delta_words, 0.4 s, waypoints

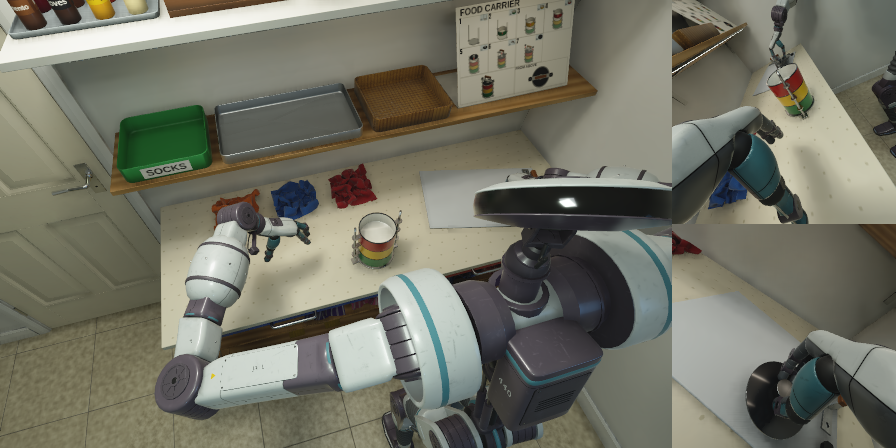R 635 1168 928, 1 100 -1, -19 1 98, 27, tips 22 34 153, 30 81 154, 6 81 155. L -187 1084 677, -1 100 0, -86 -1 -50, 119, tips 21 14 152, 30 -130 154, 6 -130 154. Base. Camera 2036, -2 81 58, 100 2 0

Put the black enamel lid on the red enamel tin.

R left 31 up 74 near 12 tipaway 0 close 15t501516496i499489497m500495498 L down 1 ccw 1i500500500m500500500
